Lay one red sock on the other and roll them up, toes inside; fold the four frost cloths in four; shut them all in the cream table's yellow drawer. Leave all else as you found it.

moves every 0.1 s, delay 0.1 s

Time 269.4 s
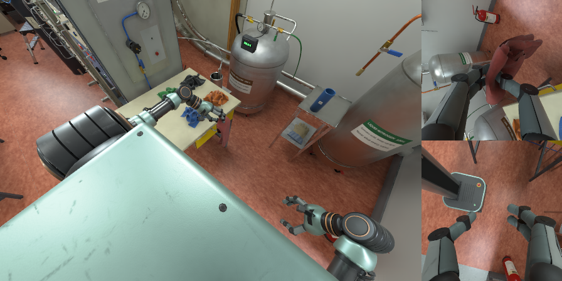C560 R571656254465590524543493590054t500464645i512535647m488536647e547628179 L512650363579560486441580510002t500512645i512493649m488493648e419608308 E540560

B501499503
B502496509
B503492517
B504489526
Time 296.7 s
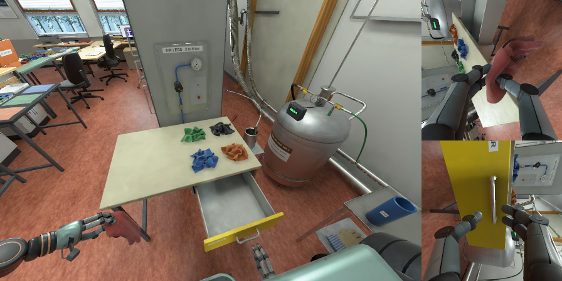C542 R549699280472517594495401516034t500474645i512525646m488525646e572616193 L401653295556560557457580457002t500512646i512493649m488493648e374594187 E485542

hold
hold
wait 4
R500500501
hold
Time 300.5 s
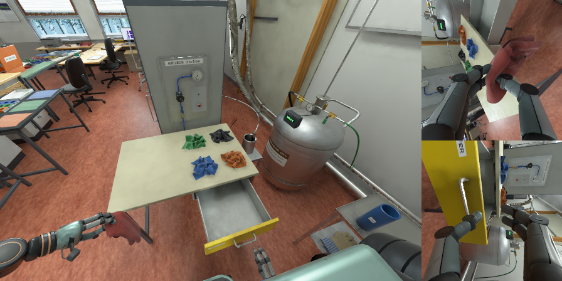C542 R549699278472517594495401516034t500474645i512525646m488525646e573616193 L401653295556560557457580457002t500512646i512493649m488493648e374594187 E485542

B502498484
B504496473
B505495462
B506493452
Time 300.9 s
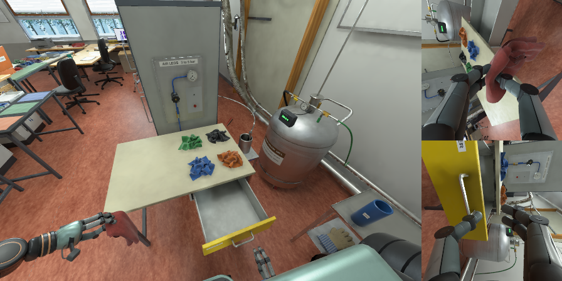C542 R549699278472517594495401516034t500474645i512525646m488525646e573616193 L401653296556560557458580457002t500512646i512493649m488493648e374594187 E485542

B507492443
B508491436
B509490430
B509489424
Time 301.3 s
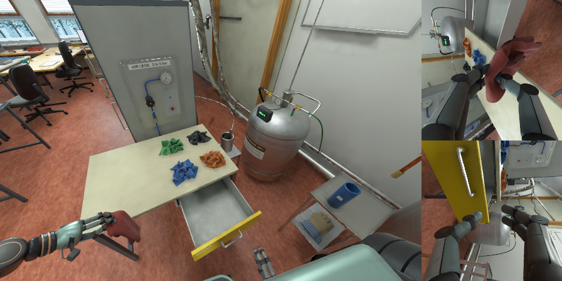C542 R549699278472517594495401516034t500474645i512525646m488525646e573616193 L401653295556560557457580457002t500512646i512493649m488493648e374594187 E485542

B510488419
B510488416
B510487415
B510487413
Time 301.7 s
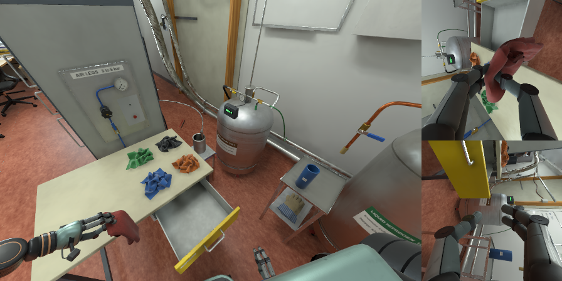C542 R549699278472517594495401516034t500474645i512525646m488525646e573616193 L401653295556560556458580457002t500512646i512493649m488493648e374594187 E485542

B510488417
B510489419
B510489422
B509489428
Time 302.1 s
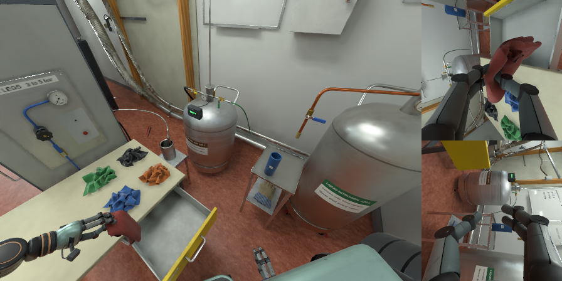C542 R549699278472517594495401516034t500474645i512525646m488525646e573616192 L401653295556560556458580457002t500512646i512493649m488493648e374594187 E485542

B508490435
B507492442
B506494451
B505495461
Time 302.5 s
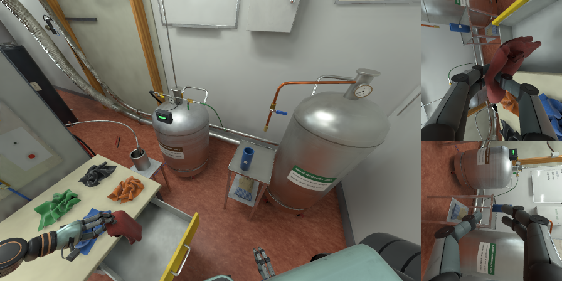C542 R549699278472517594495401516034t500474645i512525646m488525646e573616192 L401653295556560556458580457001t500512646i512494649m488493647e374594186 E485542

B504496472
B502498483
hold
hold
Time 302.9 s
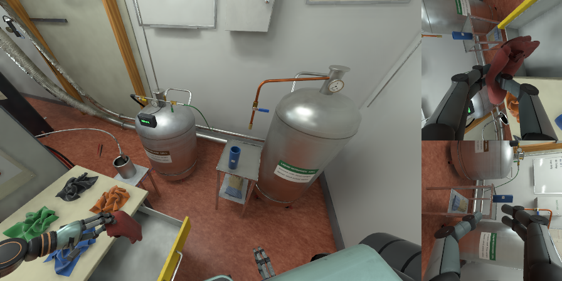C542 R549699278472517594495401516034t500474645i512525646m488525646e573616192 L401653295556560556458580457001t500512646i512494649m488493647e374594186 E485542

hold
hold
hold
hold
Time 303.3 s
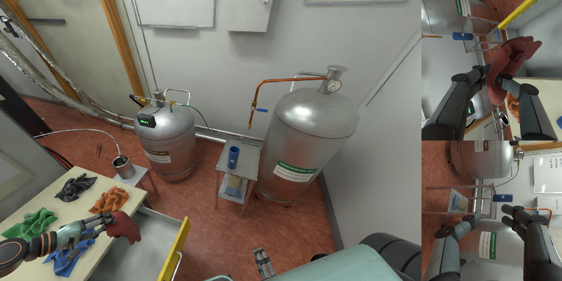C542 R549699278472517594495401516034t500474645i512525646m488525646e573616193 L401653295556560557458580457001t500512646i512494649m488493647e374594187 E485542

hold
hold
E503501
E521505
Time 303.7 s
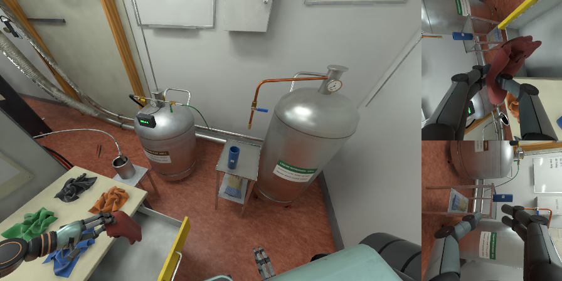C542 R549699278472517594495401516034t500474645i512525646m488525646e573616193 L401653295556560557458580457001t500512646i512494649m488493647e374594187 E485542

E551514
E585523
E610530
E616531
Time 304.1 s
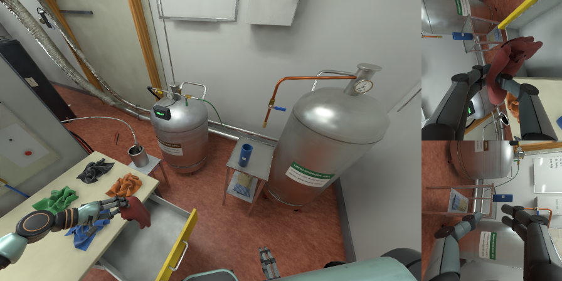C545 R557698270487517598497401517034t500474645i512525646m488525646e567615182 L413652310565560547451580464001t500512646i512494649m488493647e369593207 E494545

E602527
E569519
hold
hold
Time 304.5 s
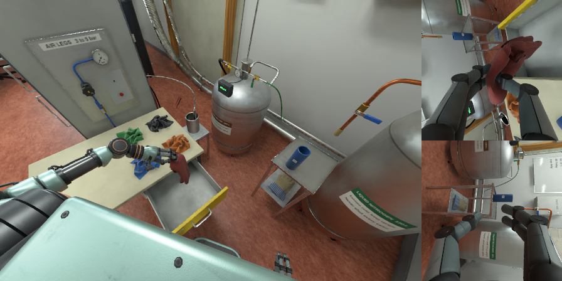C552 R571695242529517594505401516034t500474645i512525646m488525646e543612158 L458649339578560515441580488001t500512646i512494649m488493647e374590264 E519551

hold
hold
hold
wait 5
R501503500e500503500 L501502499e500503500
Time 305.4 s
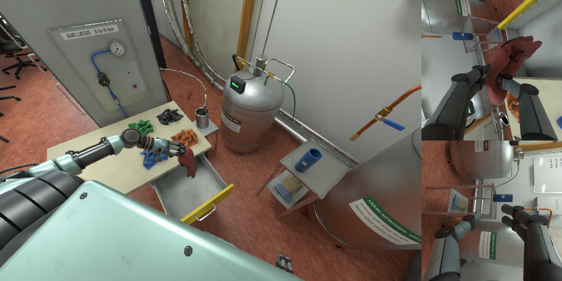C552 R572694239534517593506401516034t500474645i512525646m488525646e539611156 L463648341579560511440580491001t500512646i512494649m488493647e377589271 E522552

R501510500e500510500 L501509499e500510500
R501518500e500518501 L501518500e501519499
R500525499e501524502 L501525500e503527498
R500527499e501526503 L501527500e503530497
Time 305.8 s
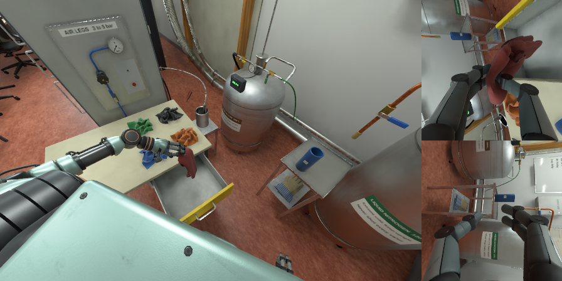C552 R572695239534517593506401516034t500474645i512525646m488525646e539610157 L463649341579560512440580491001t500512646i512494649m488493647e377589271 E522552

R500526499e501525502 L500525499e502526499
R501523500e500523500 L500522500e500522500
R501520500e499521498 L501519500e498519501
R501515500e498518494 L501515500e496513504
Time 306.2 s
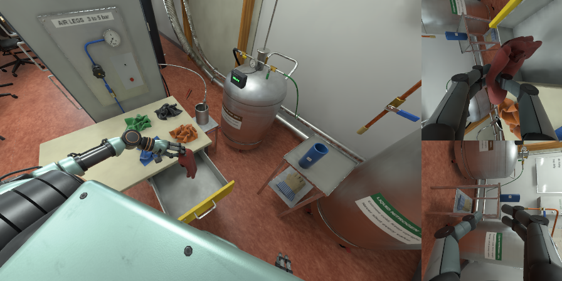C552 R572696239534517593506401516034t500474645i512525646m488525646e540611158 L463650341579560511440580491001t500512646i512494649m488493647e378591270 E522552

R500507499
hold
hold
hold
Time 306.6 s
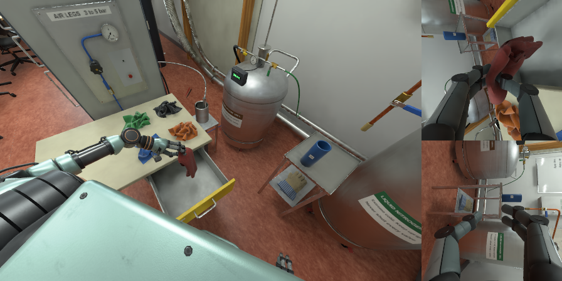C552 R572694239534517593506401516034t500474645i512525646m488525646e539611156 L463648341579560511440580491001t500512646i512494649m488493647e376589271 E522552

hold
hold
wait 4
L501506494500496501500
L501515489500491501500
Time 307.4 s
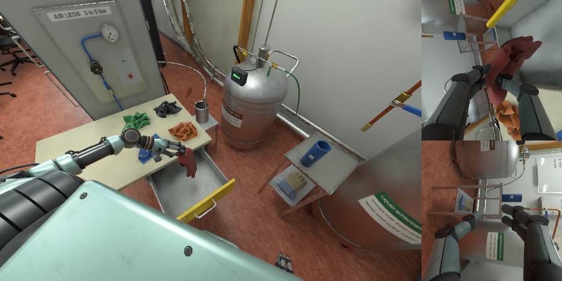C552 R572694239534517593506401516034t500474645i512525646m488525646e539611156 L463649341579560512440580491001t500512646i512494649m488493647e377589271 E522552

L501523485500486502500
L502527484500483502500
L503529486500483502500
L504530490499484501500
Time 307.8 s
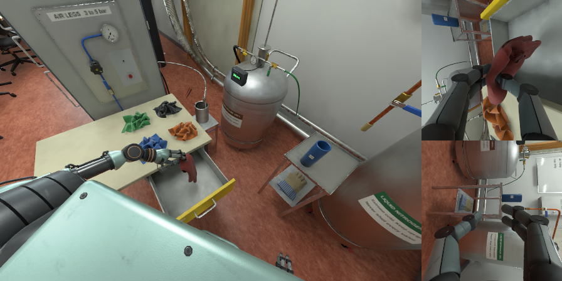C552 R572694239534517593506401516034t500474645i512525646m488525646e539611156 L464659336573562527442578479001t500512646i512494649m488493647e376591263 E522552

L505532494499487501500
L505534496499489502500
L506534498500490502500
L507531499499491502500
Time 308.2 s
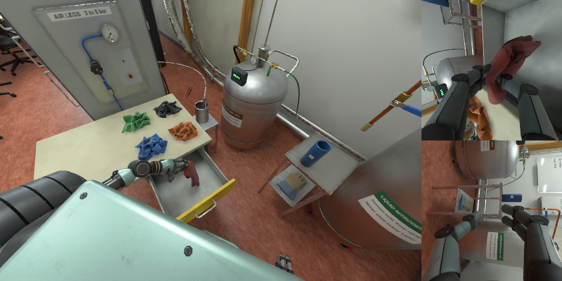C552 R572694239534517593506401516034t500474645i512525646m488525646e539611156 L465672334566564539445577467001t500512646i512494648m488493647e386606249 E522552

L514525503499494502500
L522521508498498503500
L528519510498500503500
L529519511498500503500
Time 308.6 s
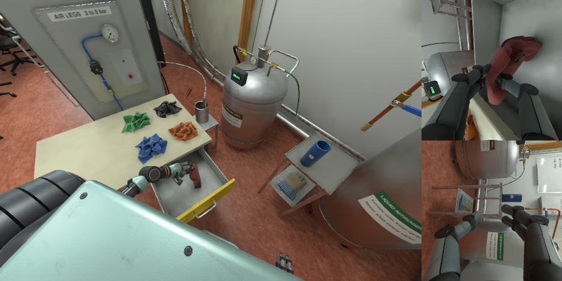C552 R572694239534517593506401516034t500474645i512525646m488525646e539611156 L472683336562566542445575463001t500512646i512494648m488493647e400618243 E522552

L528519509498500503500
L527519507498500503500
L525521506
L523522505499500502500
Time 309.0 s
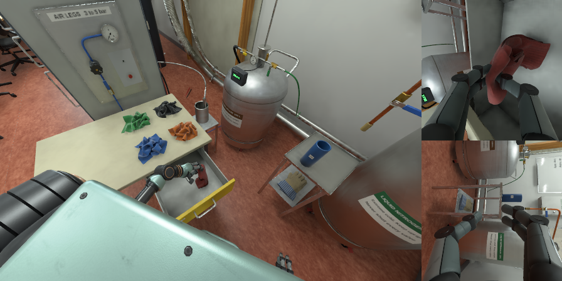C552 R572694239534517593506401516034t500474645i512525646m488525646e539611156 L483691339559569541443572461001t500512646i512494648m488493647e418627245 E522552

L517518504
L512513502499500501500
R500500500 L506507501
hold
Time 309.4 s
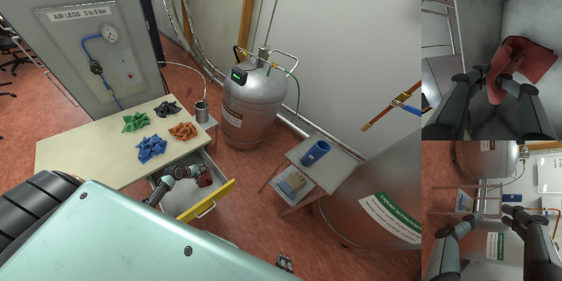C552 R571694239534517593506401516034t500474645i512525646m488525646e539611156 L489698341558571540442571460001t500512646i512494648m488493647e428630247 E522552

hold
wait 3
L499500501
hold
hold
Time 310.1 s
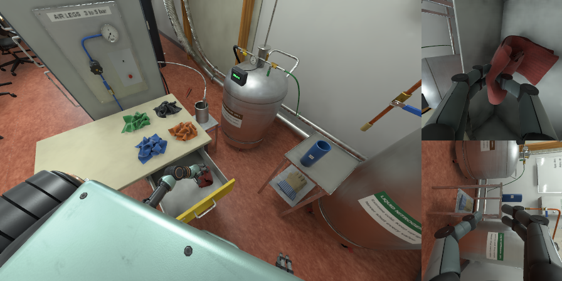C552 R572694239534517593506401516034t500474645i512525646m488525646e539611156 L489698341558571540442571460001t500512646i512494648m488493647e429631247 E522552

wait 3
L498503497
L495508495501501499500
L491512493502501498500
L489514492502501497500
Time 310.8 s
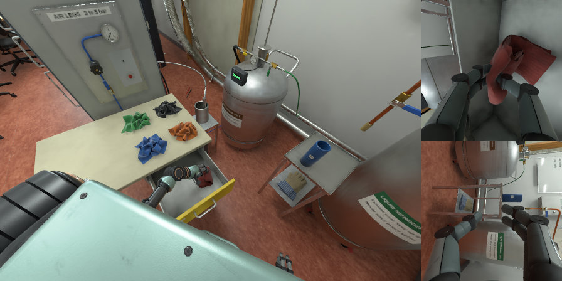C552 R572694239534517593506401516034t500474645i512525646m488525646e539611156 L489700340559570540442571461001t500512646i512494648m488493647e428630247 E522552

L488516491502501497500
L488517491502502496500
L489518491502502496500
L491517493502501496500
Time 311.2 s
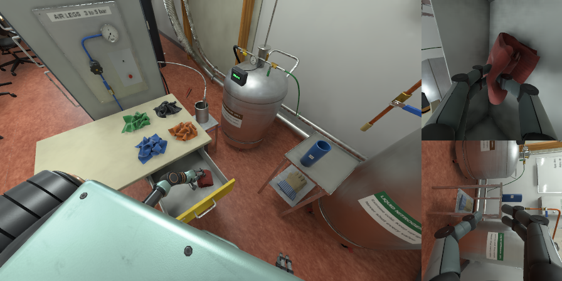C552 R572694239534517593506401516034t500474645i512525646m488525646e539611156 L484706337563566541445575464001t500512646i512494648m488493647e425630247 E522552

L494514495502500497500
L496510497502500498500
L498505499
L499502499
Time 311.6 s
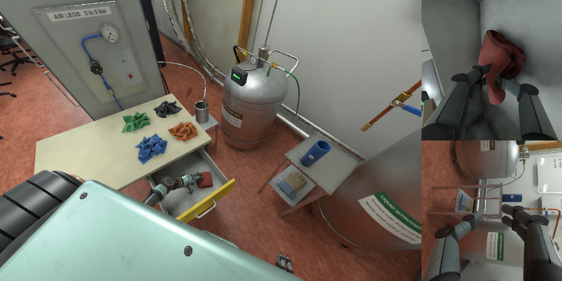C552 R572694239534517593506401516034t500474645i512525646m488525646e539611156 L481712335566562542448579467001t500512646i512494648m488493647e425630248 E522552

L500500500
L500500499500500500500
hold
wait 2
L500500500496500506500t500475487i500523488
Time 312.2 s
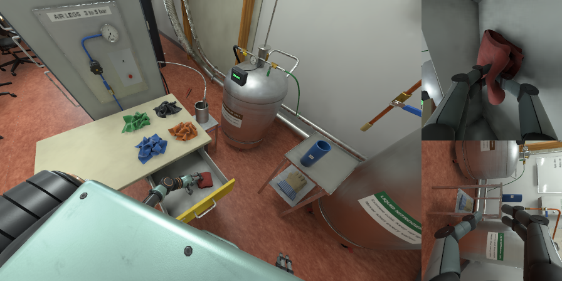C552 R572694239534517593506401516034t500474645i512525646m488525646e539611156 L481713335566562543448579467001t500512646i512494648m488493647e425630248 E522552

L500500499492500512500t500486492i500511493m500509494
L500499500490500516500t500508499i500487498m500487499
L499498500489500517500t500524500i500476499m500474500
L499497501489500517500t500528501i500470499m500475500
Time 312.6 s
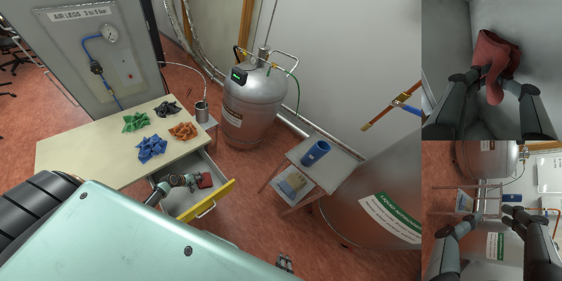C552 R572694239534517593506401516034t500474645i512525646m488525646e539611156 L481713334555576535436565460009t500515644i512489647m488488646e426630248 E522552

L499498501489500517500i500476499m500478499
L498499501490500517500t500508499i500488499m500489499
L499499500490499518500t500501500i500496500m500495500
L499499500490499518500
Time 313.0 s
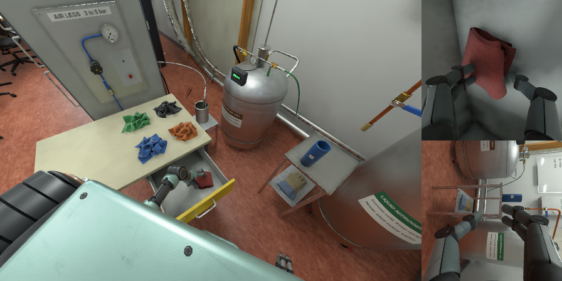C552 R572694239534517593506401516034t500474645i512525646m488525646e539611156 L480713334536591522423542451059t500539645i512463646m488463646e432631251 E522552

L500499500489500517500
L499501500489500516500i500501500
L500501501490500515500
L500501500491500514500
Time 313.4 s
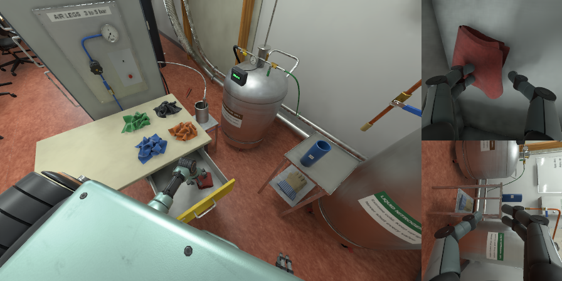C552 R572694239534517593506401516034t500474645i512525646m488525646e539611156 L479713334513599508417515446058t500538646i512462647m488463647e442632257 E522552

L499501499492500513500
L498500499493500512500
L499499499493500511500
L499499499494500509500
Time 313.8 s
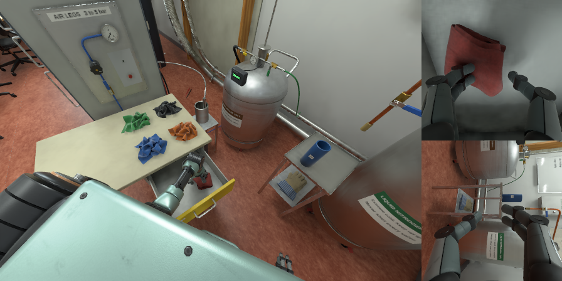C552 R571694239534517593506401516034t500474645i512525646m488525646e539611156 L478713333496600498416495446058t500538646i512463646m488463647e451631264 E522552

L499499499495500507500
L498500499497500505500m500501500
hold
hold
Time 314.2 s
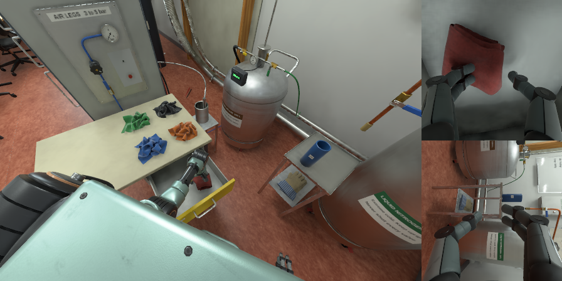C552 R571694239534517593506401516034t500474645i512525646m488525646e539611156 L478713333487599491417484447058t500538646i512463646m488463646e455630268 E522552

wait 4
Li500500501
hold
L500500499
R500495500e500496500 L500497499e500496499
R500488500e500488500 L499490499e500489500
R500479499e500480499 L499481500e499481500
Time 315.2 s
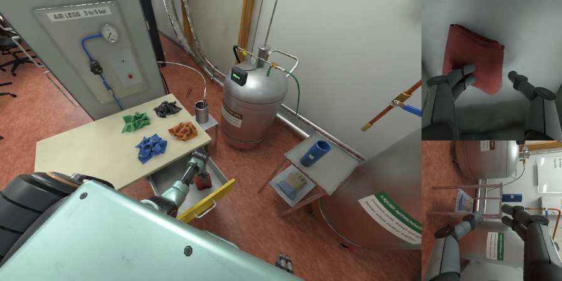C552 R571694239534517593506401516034t500474645i512525646m488525646e539611156 L478712333486599491417484447058t500538646i512463647m488463646e456630268 E522552

R499474499e499475497 L500474500e499478499
R499473499e499474497 L500472500e499478498
R500475500e499476499 L500475500i500500499e500478499
R500477500e500478500 L500478499e500478500
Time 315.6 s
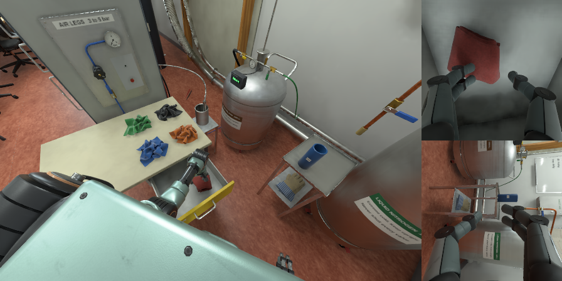C552 R571693239534517593506401516034t500474645i512525646m488525646e538610155 L478711333487599492417484447058t500538646i512463647m488463647e456630268 E522552

R500478500e500478500 L500478500e500478500
R500479499e500479501 L500479500e500479500
R500479500e500479501 L499478500e500478500
R500480500e501480502 L500480500e500478500
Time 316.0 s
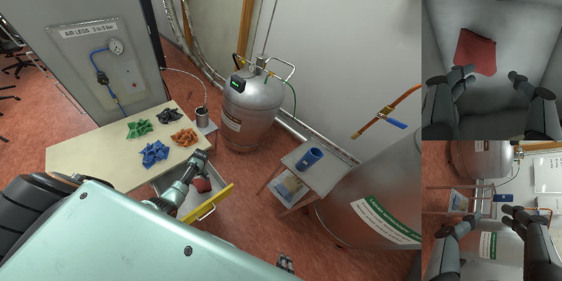C552 R572692239534517592506401516034t500474645i512525646m488525646e538610155 L478711333487599491417484447058t500538646i512463646m488463647e456630268 E522552

R499486500e501484505 L500485499e500479502
hold
hold
R500499500
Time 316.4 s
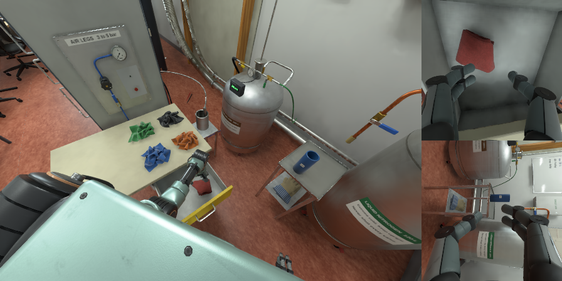C552 R571695239534517592506401516034t500474645i512525646m488525646e539611156 L478713333487599491417484447058t500538646i512463646m488463647e456630268 E522552

hold
hold
hold
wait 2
L499486500
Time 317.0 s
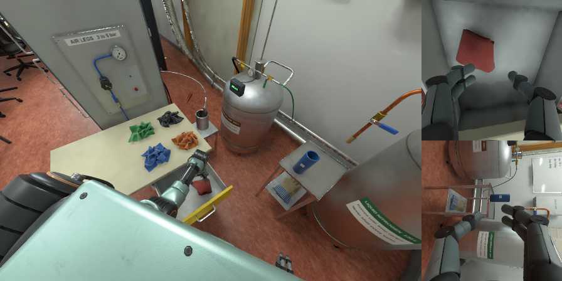C552 R571694239534517593506401516034t500474645i512525646m488525646e539611156 L478713333486599491417484447058t500538646i512463646m488463647e456630268 E522552

L499470500
L498456499
L498451497
L498450498
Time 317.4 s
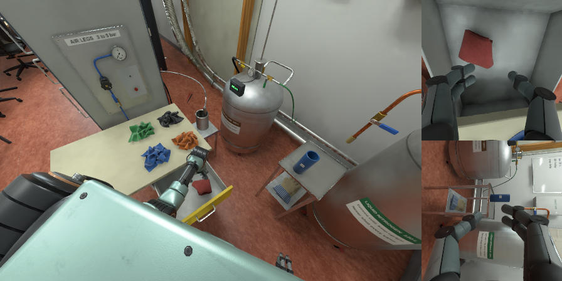C552 R571694239534517593506401516034t500474645i512525646m488525646e539611156 L477703333487599492417484447058t500538646i512463646m488463647e455630265 E522552

L498455498500499500500
L497461498503495497500
L496467497506491495500
L495470497507488494500
